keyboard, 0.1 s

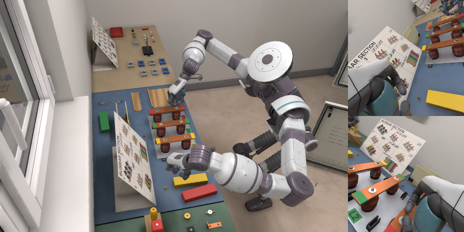R 31 1150 1401, 1 99 -17, -85 -8 -53, 0, tips 24 43 134, 27 70 136, 9 55 79. L 35 1096 838, 0 100 0, 79 0 -62, 6, tips 24 -39 133, 26 -77 136, 9 -54 92. Base. Camera 1262, 1 66 75, 100 -2 0

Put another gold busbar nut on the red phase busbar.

R> d1 f3 L> x1
